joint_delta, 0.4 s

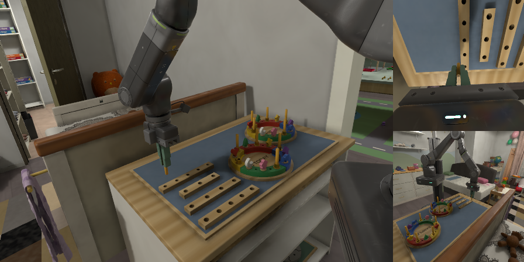R joints -75 64 73 0 42 -74, 274 538 88, 0 0 -100, -52 -85 -1, 8. Torso joints 421. Base. Camera -276 232 439, 87 32 -39, 31 -95 -9

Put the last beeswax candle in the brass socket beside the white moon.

R570448604500449430492
